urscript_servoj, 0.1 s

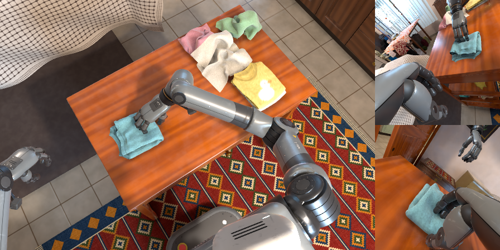R joints 39 31 -34 94 82 -71 -46, 561 -6 786, 1 19 -98, 1 98 19, 45, tips 16 16 124, 26 77 125, 6 77 125, -15 78 121. L joints 34 93 -30 104 116 -59 -35, 554 364 917, 1 0 -100, -62 78 -1, 29, tips 16 -24 123, 26 -69 124, 6 -70 125, -15 -70 121. Torso joints 543. Base. Camera 143 74 1834, 32 -17 -93, -50 -87 -1
servoj([0.6785, 0.5414, -0.5971, 1.6426, 1.4313, -1.2471, -0.7955]) # right
rq_move(136) # right
set_thumb([0.016, 0.016, 0.124]) # right
set_index([0.026, 0.077, 0.125]) # right
set_middle([0.006, 0.077, 0.125]) # right
set_ring([-0.015, 0.078, 0.121]) # right
servoj([0.5975, 1.6244, -0.5271, 1.8157, 2.0174, -1.0250, -0.6090]) # left
rq_move(177) # left
set_thumb([0.016, -0.024, 0.123]) # left
set_index([0.026, -0.069, 0.124]) # left
set_middle([0.006, -0.070, 0.125]) # left
set_ring([-0.015, -0.070, 0.121]) # left
set_torso([0.543])
set_base([0.000, 0.000, 0.0000])

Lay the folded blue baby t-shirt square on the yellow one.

servoj([0.6740, 0.5387, -0.6012, 1.6396, 1.4274, -1.2423, -0.7999]) # right
rq_move(143) # right
set_thumb([0.017, 0.018, 0.124]) # right
set_index([0.026, 0.075, 0.125]) # right
set_middle([0.006, 0.075, 0.125]) # right
set_ring([-0.015, 0.076, 0.121]) # right
rq_move(176) # left
set_index([0.025, -0.069, 0.124]) # left
